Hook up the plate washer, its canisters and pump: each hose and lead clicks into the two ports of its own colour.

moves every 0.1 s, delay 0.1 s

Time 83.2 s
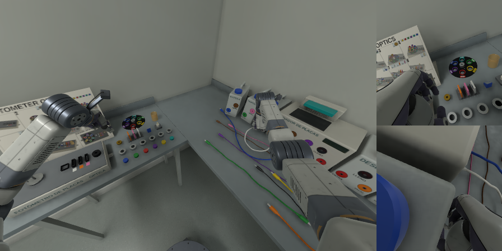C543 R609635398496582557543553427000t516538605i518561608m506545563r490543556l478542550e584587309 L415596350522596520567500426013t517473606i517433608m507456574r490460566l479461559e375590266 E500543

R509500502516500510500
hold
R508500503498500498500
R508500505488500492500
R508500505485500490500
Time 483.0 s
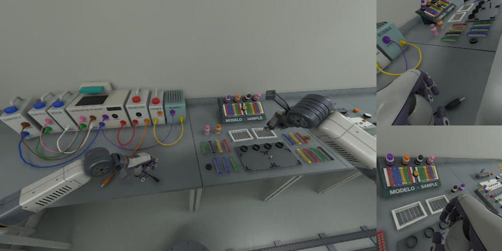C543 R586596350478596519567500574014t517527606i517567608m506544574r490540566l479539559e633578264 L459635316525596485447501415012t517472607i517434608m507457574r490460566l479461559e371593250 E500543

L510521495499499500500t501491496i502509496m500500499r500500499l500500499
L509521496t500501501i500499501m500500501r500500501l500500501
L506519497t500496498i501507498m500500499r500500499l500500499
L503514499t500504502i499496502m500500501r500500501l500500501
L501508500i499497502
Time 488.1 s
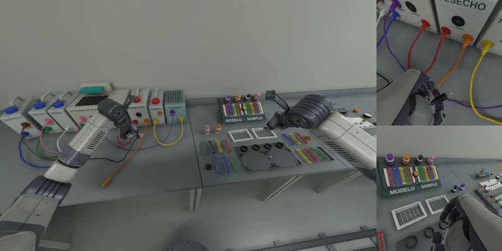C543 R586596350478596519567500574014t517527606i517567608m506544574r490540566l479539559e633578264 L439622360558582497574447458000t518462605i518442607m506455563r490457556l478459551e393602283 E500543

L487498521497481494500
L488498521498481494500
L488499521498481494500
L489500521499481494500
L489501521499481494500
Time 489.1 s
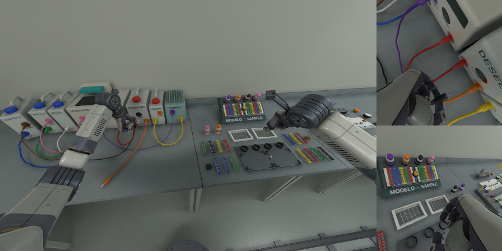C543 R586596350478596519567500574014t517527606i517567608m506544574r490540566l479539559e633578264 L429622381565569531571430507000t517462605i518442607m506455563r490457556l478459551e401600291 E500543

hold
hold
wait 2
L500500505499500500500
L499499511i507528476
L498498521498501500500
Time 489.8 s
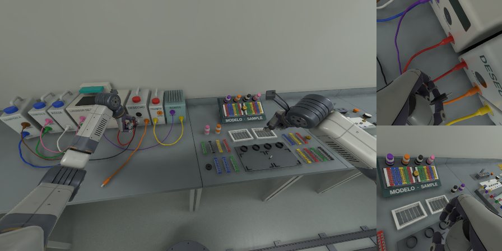C543 R586596350478596519567500574014t517527606i517567608m506544574r490540566l479539559e634578264 L429623382565569532570429509000t517462605i518442607m506455563r490457556l478459551e402600292 E500543

L497498527497501500500
L497499528497501500500
L498499525498500500500
L498499520
L498499515499499500500
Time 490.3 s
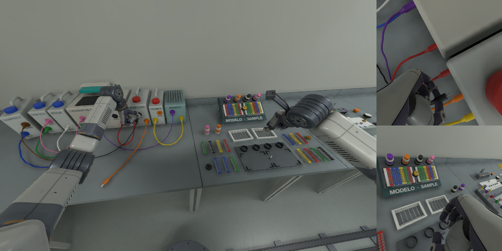C543 R586596350478596519567500574014t517527606i517567608m506544574r490540566l479539559e633578264 L427622394566570528570429511000t517462605i518442607m506455563r490457556l478459551e409591302 E500543

L499499509
L500499505499499500500
hold
hold
hold
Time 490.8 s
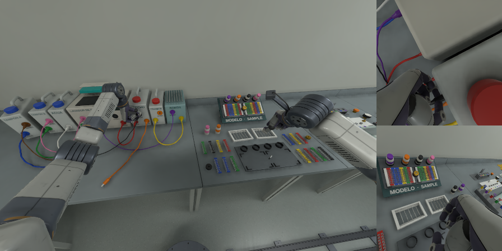C543 R586596350478596519567500574014t517527606i517567608m506544574r490540566l479539559e633578264 L427622398566570528570430514000t517462605i518441607m506455563r490457556l478459551e413587307 E500543

hold
hold
L500500503500500504500
L501500505498499511500t505475481i507528475
L501500507496498517500
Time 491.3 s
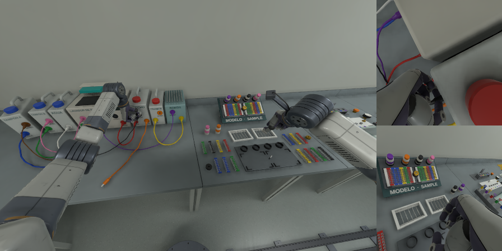C543 R586596350478596519567500574014t517527606i517567608m506544574r490540566l479539559e634578264 L427622399563572528572432514000t516462605i518441607m506455563r490457556l478459551e413587307 E500543

L501499508496497519500
L501499507497497512500
L501499505498497497500
L500499505500497486500
L499500505501498481500
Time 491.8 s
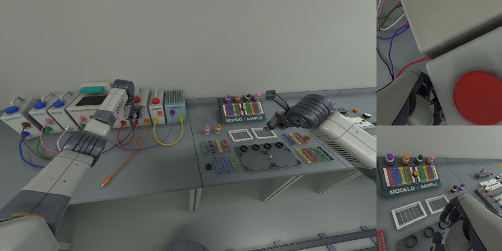C543 R586596350478596519567500574014t517527606i517567608m506544574r490540566l479539559e633578265 L427622400551582526580443522000t516461605i518441607m506455563r490457556l478459551e419582311 E500543

L499500505502499480500
L499500505503500480500
L499500505503500480500
L499500505503500480500
L499499505
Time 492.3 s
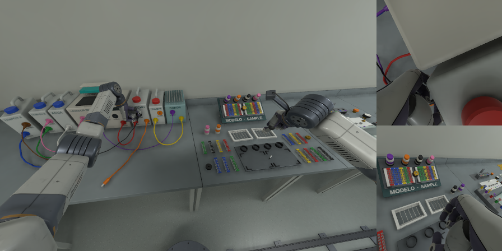C543 R586596350478596519567500574014t517527606i517567608m506544574r490540566l479539559e634578265 L427621401575560530556420520000t515461605i518441607m506455563r490457556l478459551e416582310 E500543

L500499505500501503500t507475482
L501499506499501515500
L502499506498500519500
L501499506498500519500
L501499506498500520500
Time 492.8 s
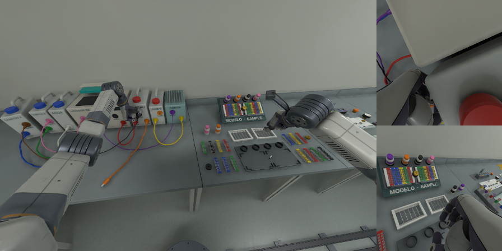C543 R586596350478596519567500574014t517527606i517567608m506544574r490540566l479539559e633578265 L427622401567568529565427521000t515461605i518440607m506455563r490457556l478459551e417582311 E500543

L501499506499500512500
L500499506501500498500
L499499505501501490500
hold
L500499505501500497500
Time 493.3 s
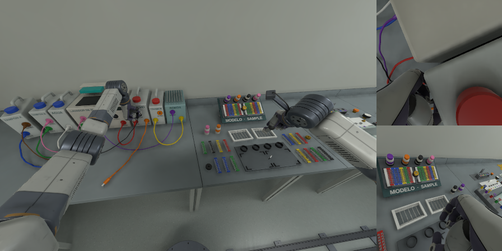C543 R586596350478596519567500574014t517527606i517567608m506544574r490540566l479539559e634578265 L427622402564572528569431522000t515461605i518440607m506455563r490457556l478459551e419581312 E500543

L501499505501500499500
hold
L500501501500500500500
L501500499
L502499497
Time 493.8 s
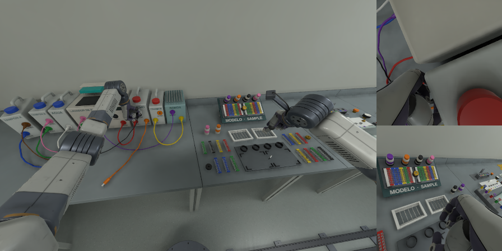C543 R586596350478596519567500574014t517527606i517567608m506544574r490540566l479539559e634578264 L427622401564571529568430522000t515461605i519441607m506455563r490457556l478459551e418581311 E500543

L502498497500501500500t508476482
hold
hold
hold
hold
Lt503486492i503517490
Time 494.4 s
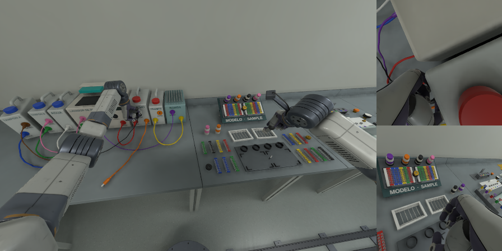C543 R586596350478596519567500574014t517527606i517567608m506544574r490540566l479539559e634578264 L427622400564571528568430521000t517461605i519441607m506455563r490457556l478459551e417583310 E500543

Lt500501500i500501500
Lt500502500i500498500
Lt500504500i500496499
Lt500509500i499493499m500501503r500501502l500501501
Lt500510501i498492500m500501506r500500504l500502505
Lt500507501i499495501r500501504l500501504
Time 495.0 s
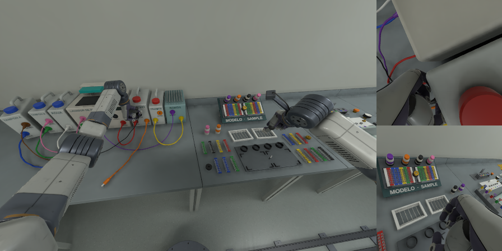C543 R586596350478596519567500574014t517527606i517567608m506544574r490540566l479539559e633578264 L427621400564571528568430521005t517466605i519436607m507455563r490457556l478459551e417583310 E500543

Lt500502501i499500501m500500506l500501503
Lm500500506r500503504l501501504
Li500502500r500502504l501501504
Lr500501504l501500504
Lr500500502
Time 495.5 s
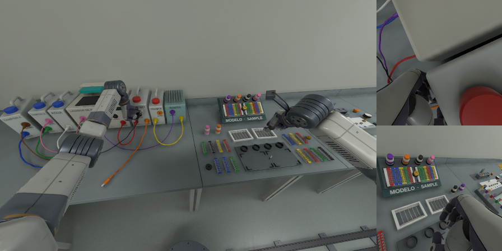C543 R586596350478596519567500574014t517527606i517567608m506544574r490540566l479539559e634578264 L427621400564571528568430521013t517473607i517433608m507456573r490460563l479461558e417583310 E500543

L499498498r500500502
L496494495
L493489489
L491483482501501500500
L489479477503502502500
